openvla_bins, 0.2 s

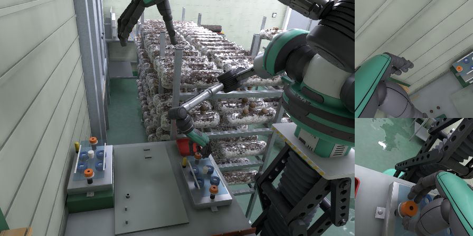R 93 158 1040, -7 88 47, 99 12 -8, 32, tips 15 23 124, 24 70 125, 7 70 125, -10 40 66, -21 39 59. L -65 -185 559, -6 87 48, 97 -5 22, 96, tips 15 12 123, 21 -106 124, 4 -106 125, -13 -107 122, -28 -104 102. Base. Camera 720, 6 -87 -48

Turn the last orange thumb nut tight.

128 128 128 127 131 129 54 128 134 128 128 124 128 128 121 128 128 128 128 128 128 128 128 128 128 128 128 128 255 128 128 128 128 128 128 128 128 128 128 128 128 128 128 128 128 128 128
